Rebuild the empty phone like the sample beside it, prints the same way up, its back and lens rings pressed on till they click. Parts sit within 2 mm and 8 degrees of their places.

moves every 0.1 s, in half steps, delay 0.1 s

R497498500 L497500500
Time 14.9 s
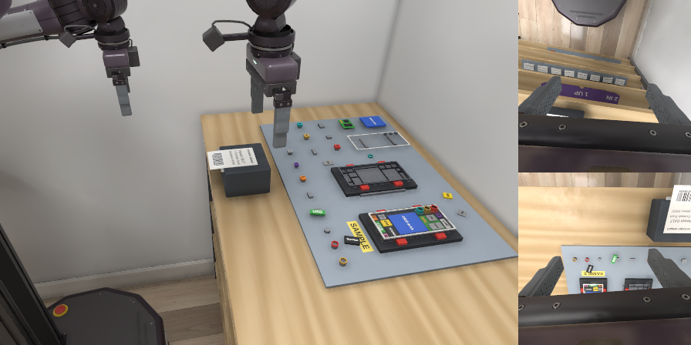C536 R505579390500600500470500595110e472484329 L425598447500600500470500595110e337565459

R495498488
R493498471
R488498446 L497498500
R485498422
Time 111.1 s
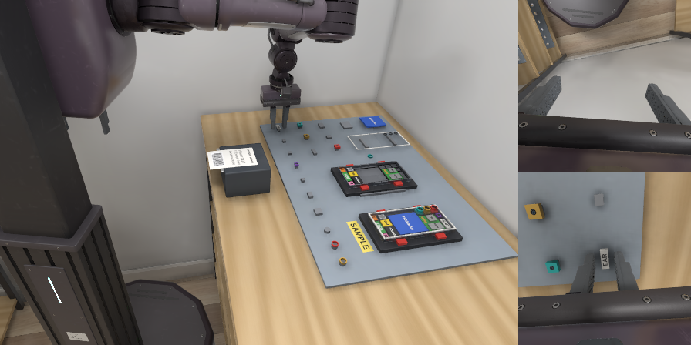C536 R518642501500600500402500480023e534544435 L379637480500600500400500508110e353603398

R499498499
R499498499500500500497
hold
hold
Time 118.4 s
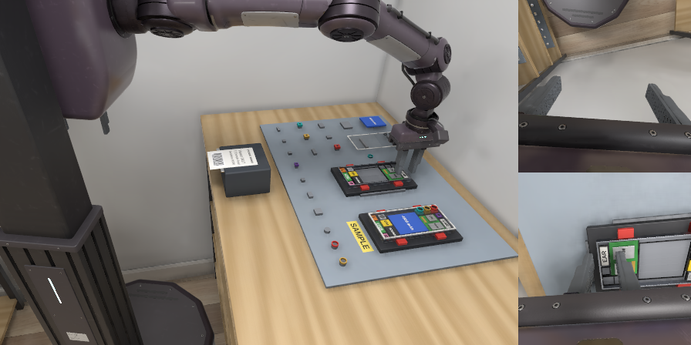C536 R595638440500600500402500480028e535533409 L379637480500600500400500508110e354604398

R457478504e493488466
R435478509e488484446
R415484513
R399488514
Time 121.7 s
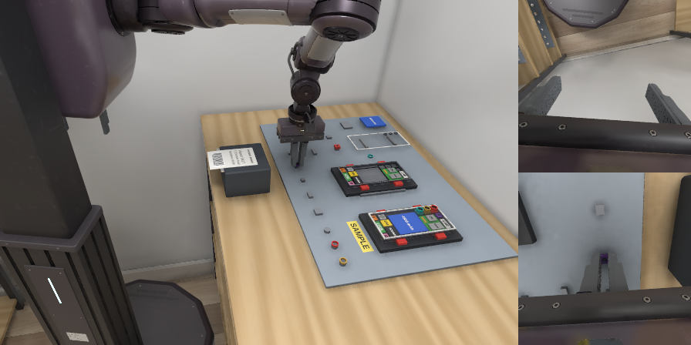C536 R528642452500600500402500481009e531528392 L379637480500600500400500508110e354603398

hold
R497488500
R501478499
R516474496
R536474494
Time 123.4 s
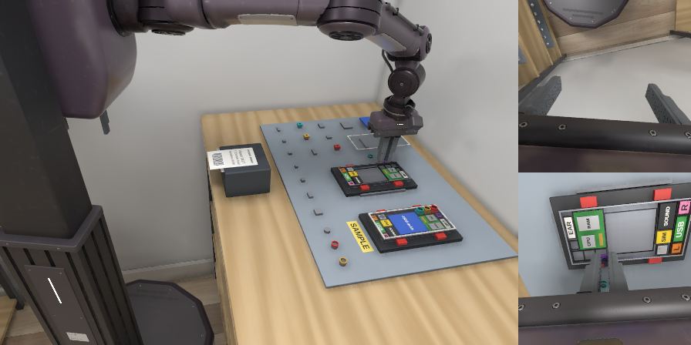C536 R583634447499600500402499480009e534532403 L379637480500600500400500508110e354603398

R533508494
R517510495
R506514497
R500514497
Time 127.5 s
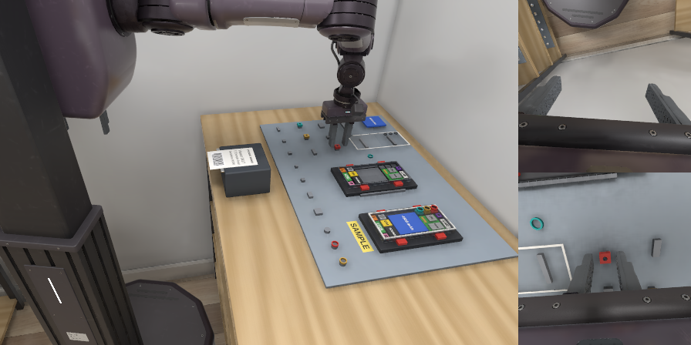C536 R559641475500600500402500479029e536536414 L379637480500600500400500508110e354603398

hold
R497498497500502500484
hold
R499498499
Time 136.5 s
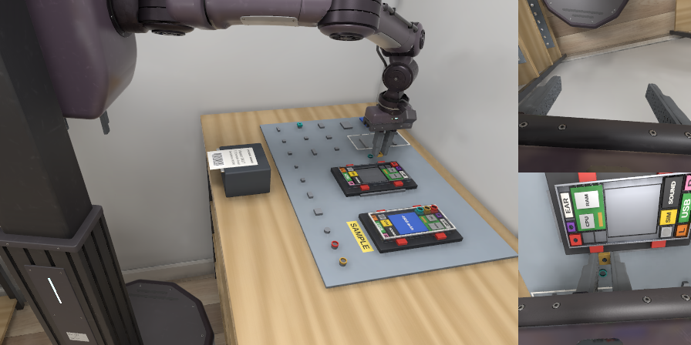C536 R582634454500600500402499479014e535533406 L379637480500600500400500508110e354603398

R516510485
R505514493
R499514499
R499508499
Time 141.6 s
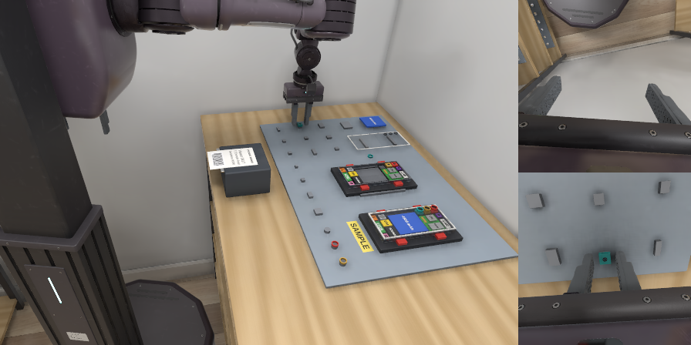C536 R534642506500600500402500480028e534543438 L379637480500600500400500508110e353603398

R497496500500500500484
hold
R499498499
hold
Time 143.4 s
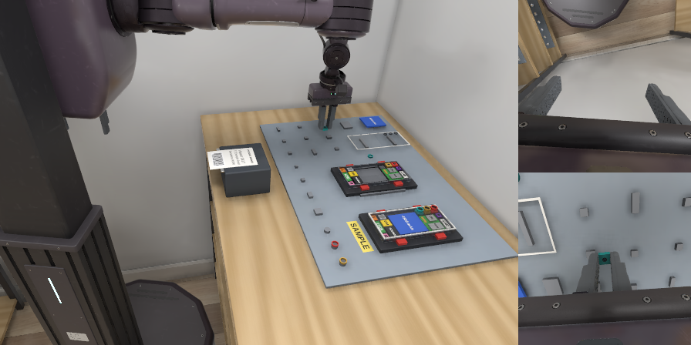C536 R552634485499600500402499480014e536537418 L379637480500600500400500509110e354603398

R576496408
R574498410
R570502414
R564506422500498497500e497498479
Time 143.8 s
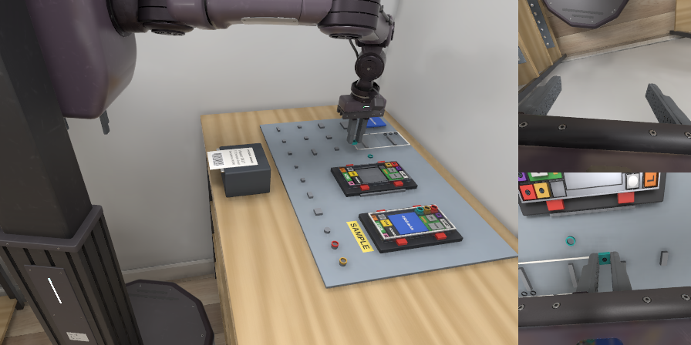C536 R570633465499600500402499480014e535533407 L379637480500600500400500508110e354603398

R551508437
R537508455500500500500
R523510468
R512510484
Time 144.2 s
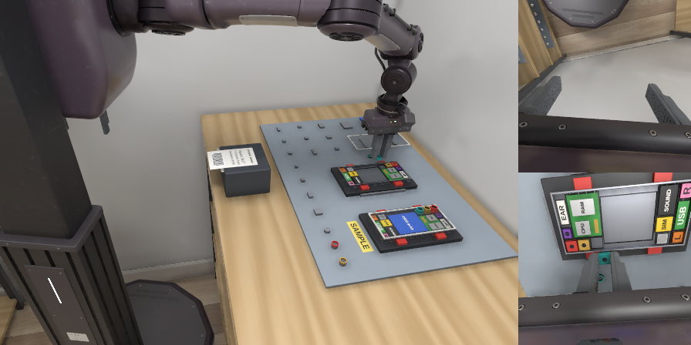C536 R582635451500600500402500479014e535532404 L379637480500600500400500508110e354603398

R503512492
R500514497
hold
R496502498
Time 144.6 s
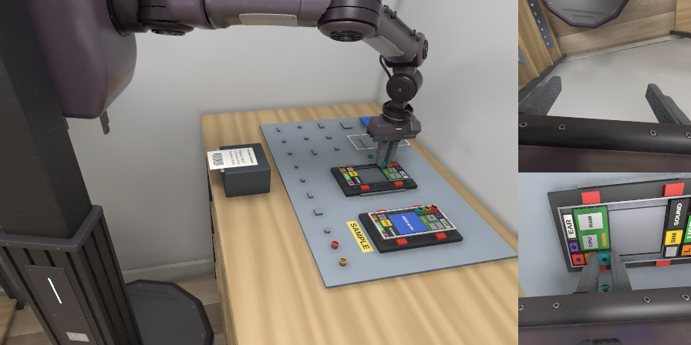C536 R584638449500600500402500479014e535533405 L379637480500600500400500508110e354603398

hold
hold
R499496499
R500496500
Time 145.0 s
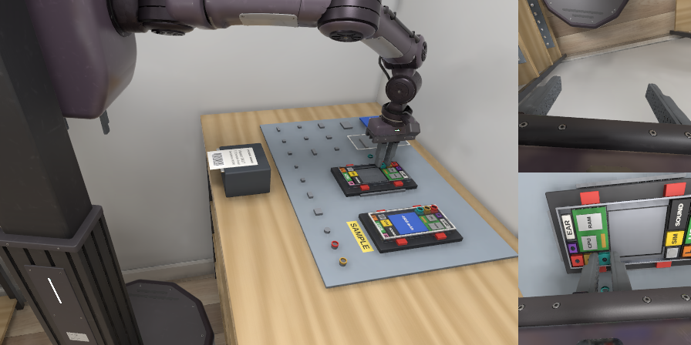C536 R583639449500600500402500480014e535533405 L379637480500600500400500508110e354603398

R500498500
hold
hold
hold
R497498497501500499517
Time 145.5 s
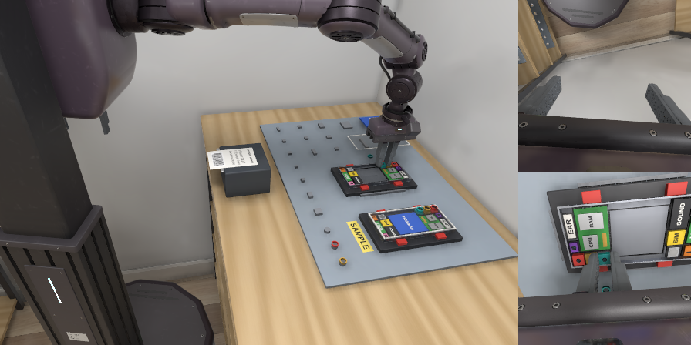C536 R584639449500600500402500479014e535533406 L379637480500600500400500509110e354603398

hold
R499496499500500500500
R497496500
hold
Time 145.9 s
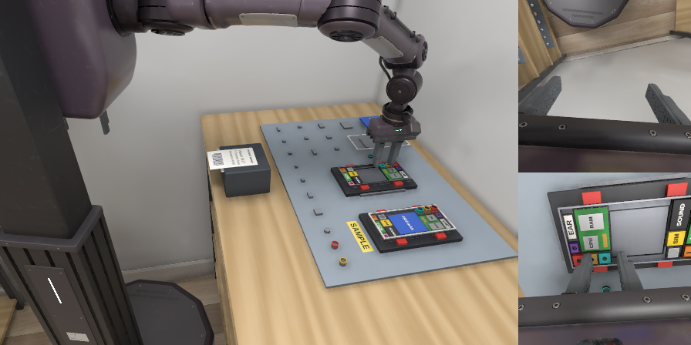C536 R584639449500600500402500480031e535533405 L379637480500600500400500508110e354603398

hold
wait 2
R499490499
R499482501500498500540
R499478517497488500540
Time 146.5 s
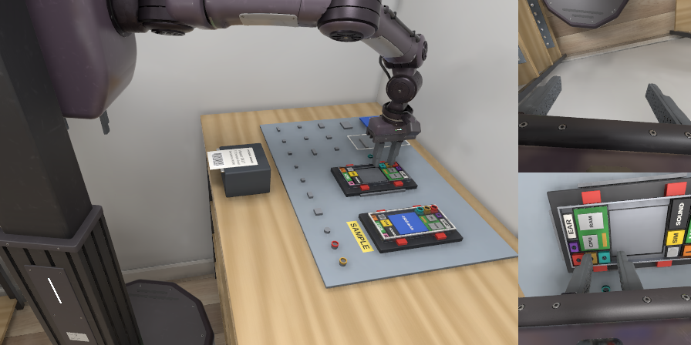C536 R584638449500600500402500479031e535532405 L379637480500600500400500508110e354603398

R503478536493474498540
R509482560490458495540
R511486580489444494540
R512488592486436491532
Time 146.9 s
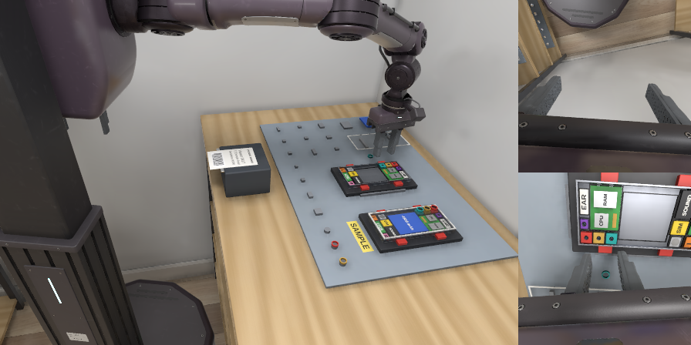C536 R585634457502600496408500461040e536535412 L379637480500600500400500509110e354603398

R514492598486430488500
R514496601488428487500
R514498601489428485500
R514500601492428483500
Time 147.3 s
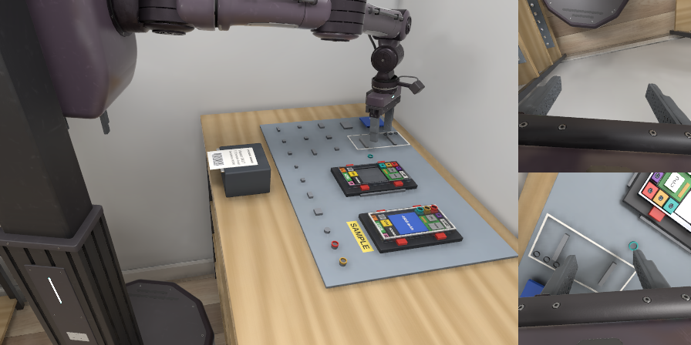C536 R589633479513599490439500420072e535541431 L379637480500600500400500508110e354603398

R514504598494430481500
R514508595497432481500e480506561
R513510585499438484500
R509508568502452487500
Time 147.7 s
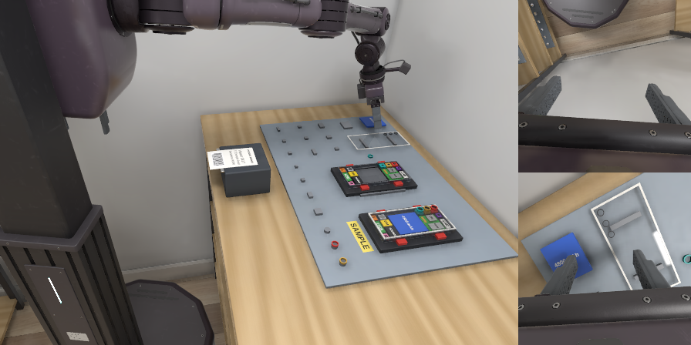C536 R592634498528596495482500402072e531544446 L379637480500600500400500509110e354603398

R506512548502464490500
R503512530502476493500
R501510516502486496500
R498506504
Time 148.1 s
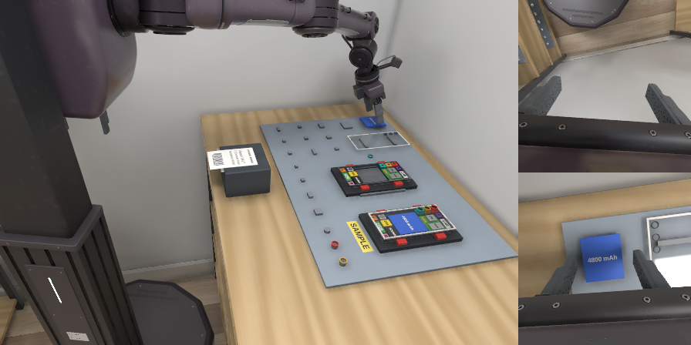C536 R594637513536593506516500401072e528546452 L379637480500600500400500508110e354603398

hold
hold
hold
hold
hold
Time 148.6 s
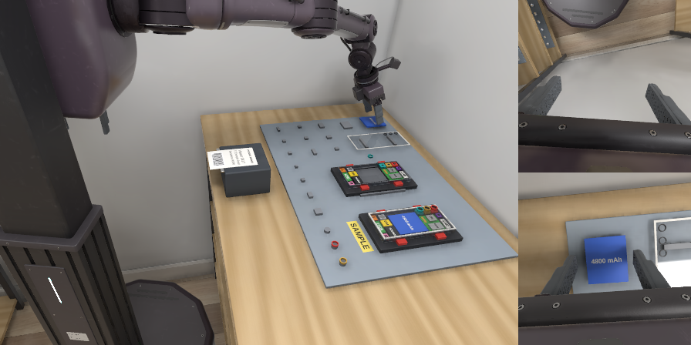C536 R594638514537593508520500402072e528546452 L379637480500600500400500508110e354603398

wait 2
R499504496
R500512494
R500512494
R500508497
hold
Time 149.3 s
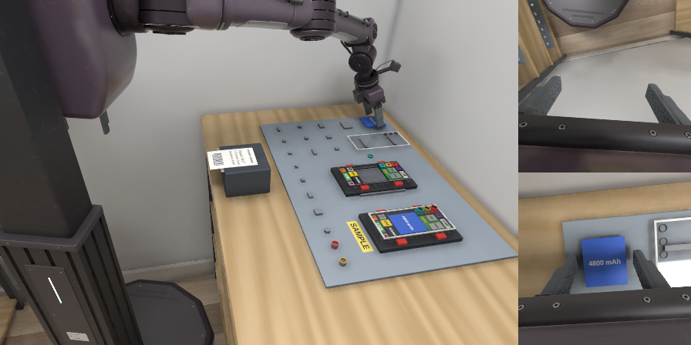C536 R595641514537593507520500402072e528548453 L379637480500600500400500508110e354603398

hold
hold
R497498497500500500484
R497498497
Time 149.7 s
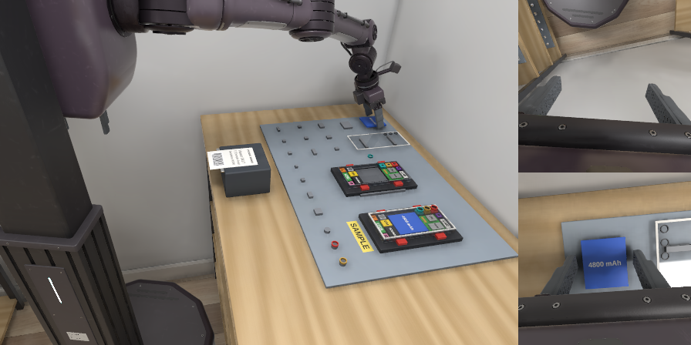C536 R595641514537593508520500402072e527548454 L379637480500600500400500508110e354603398

hold
hold
hold
hold
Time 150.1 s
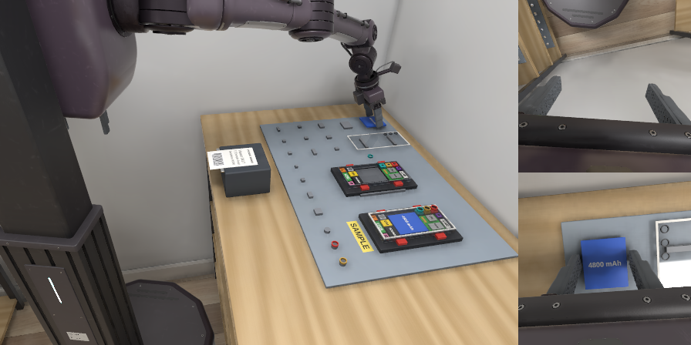C536 R595641514537593507520500402062e527548454 L379637480500600500400500508110e354603398

hold
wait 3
R497486497
R496476493
R492472477
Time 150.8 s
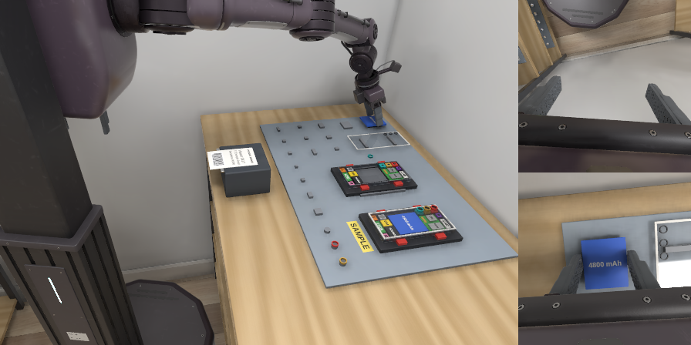C536 R595640514537593507520500402057e527548454 L379637480500600500400500508110e354603398

R485474457
R479474427
R473476405
R471482391
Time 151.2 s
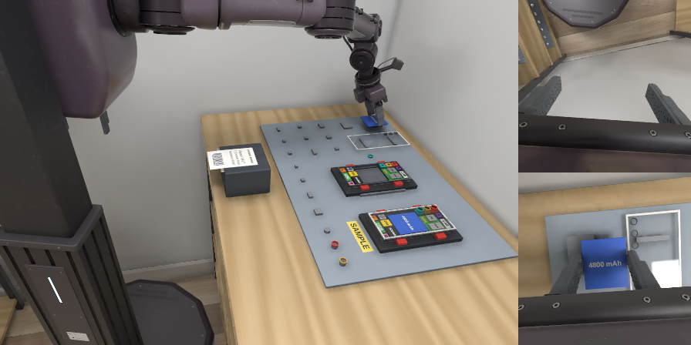C536 R592635502537593507520500402057e534542439 L379637480500600500400500509110e354603398

R468486385
R467488384
R465492383
R465496383e480470399
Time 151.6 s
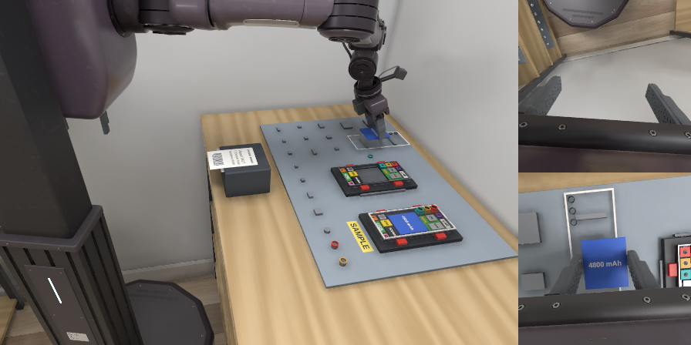C536 R587632480537592508520500402057e536535412 L379637480500600500400500509110e354603398

R467500381e472474401
R469502390e466476409
R473504400
R476508421
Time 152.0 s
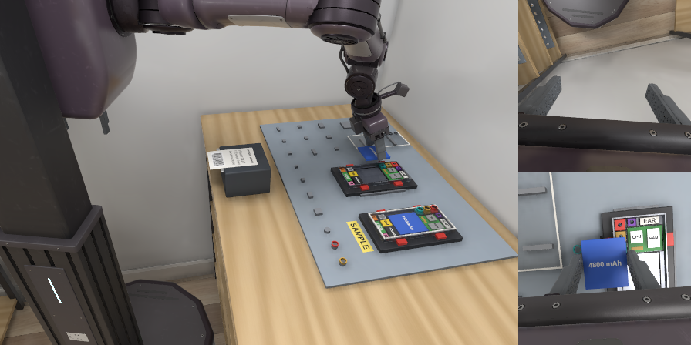C536 R579632452537593508520500402057e530529390 L379637480500600500400500508110e354603398

R483510440
R489510461
R492512477
R496514490
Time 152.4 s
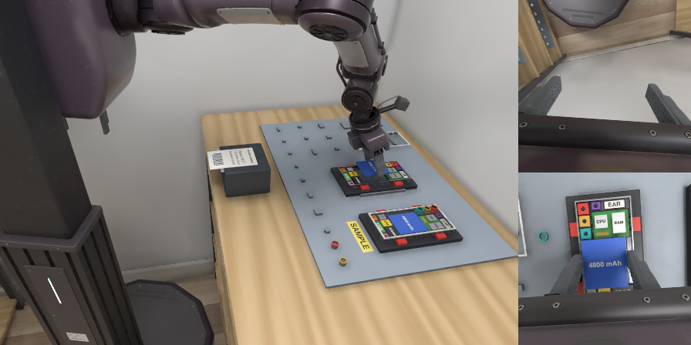C536 R576635441537593508520500402057e525525381 L379637480500600500400500508110e354603398

R499514496
hold
hold
hold
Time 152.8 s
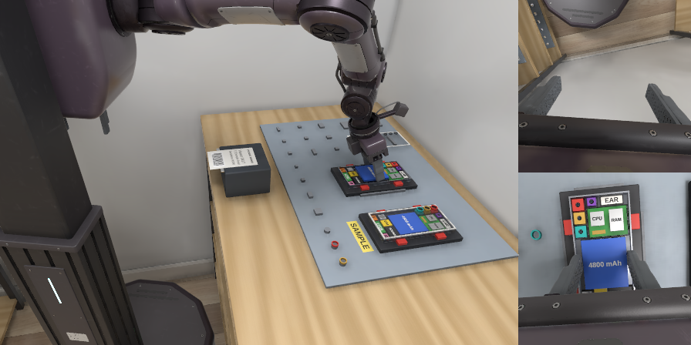C536 R576638440537593507520500402057e525525382 L379637480500600500400500509110e354603398

R497498497
hold
hold
R499498501
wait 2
R499498499
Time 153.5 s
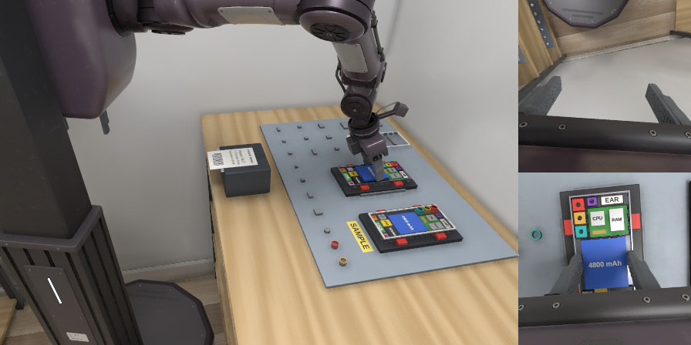C536 R576638440537593507520500402057e525525382 L379637480500600500400500508110e354603398

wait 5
R497498500
hold
hold
R499498499
hold
hold
R499496499
hold
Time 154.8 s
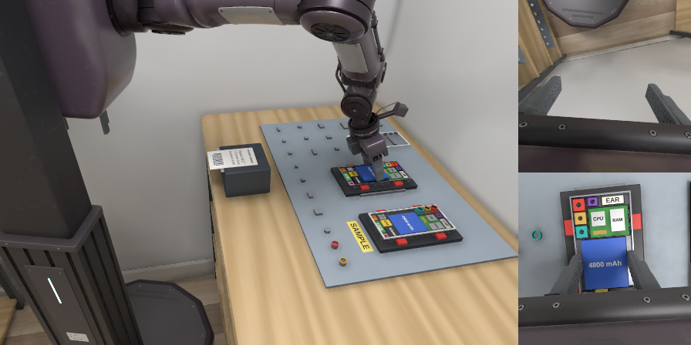C536 R576638440537593507520500402057e526525382 L379637480500600500400500508110e354603398

hold
hold
hold
R499498496
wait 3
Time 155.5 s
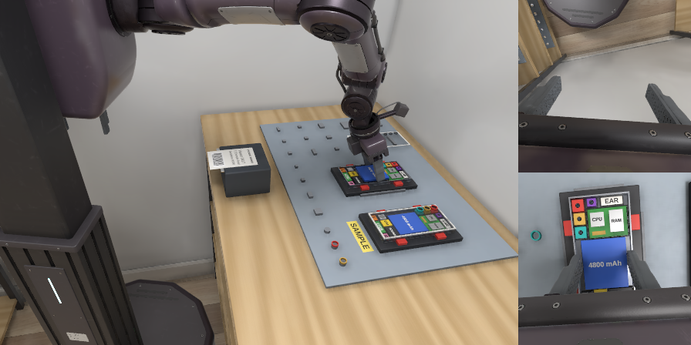C536 R576638440537593507520500402057e525525382 L379637480500600500400500508110e354603398

hold
R497498500
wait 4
R497496500500500500517
hold
hold
hold
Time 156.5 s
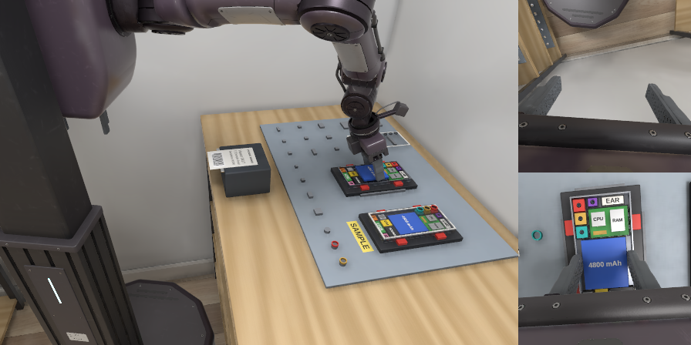C536 R576638440537593507520500402058e526525382 L379637480500600500400500508110e354603398

hold
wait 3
R499492499
R499482501500500500518
R504476516500500506500
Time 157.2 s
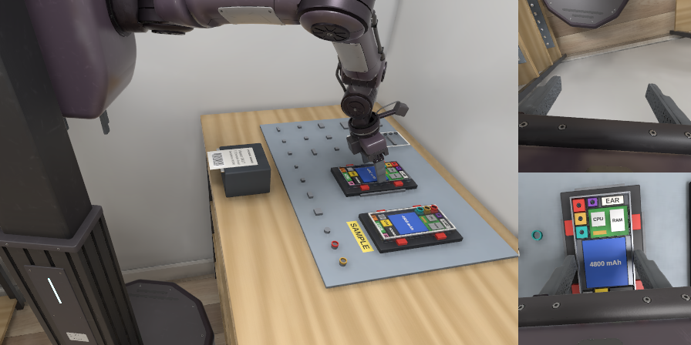C536 R576638440537593507520500402074e525525382 L379637480500600500400500508110e354603398

R511476539498500510500
R521482565497500514500e532526555
R529486588496500520500e540536582
R533492600495500524500e542540608
